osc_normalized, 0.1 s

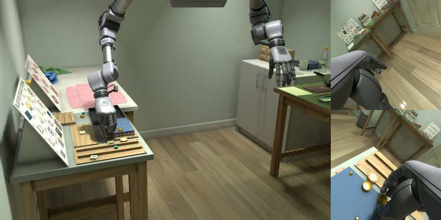R 174 -393 49, 0 -1 -100, 92 40 0, 24, tips 15 27 125, 22 66 125, 5 66 125, -11 40 66, -27 37 59. L 217 314 266, 0 0 -100, -100 0 0, 96, tips 15 12 123, 26 -105 124, 5 -106 125, -16 -106 122, -40 -102 103. Base. Camera 1489 -252 595, -94 7 -33, 8 100 0

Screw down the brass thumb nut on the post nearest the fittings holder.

[0.004, -0.002, 0.000, 0.005, 0.001, 0.268, 0.50, 0.000, 0.000, 0.000, 0.000, 0.000, 0.000, 0.000, 0.000, 0.000, 0.000, 0.000, 0.000, 0.000, 0.000, 0.000, 0.000, 0.000, 0.000, 0.000, 0.000, 0.000, -1.00, 0.000, 0.000, 0.000, 0.000, 0.000, 0.000, 0.000, 0.000, 0.000, 0.000, 0.000, 0.000, 0.000, 0.000, 0.000, 0.000, 0.000, 0.000]
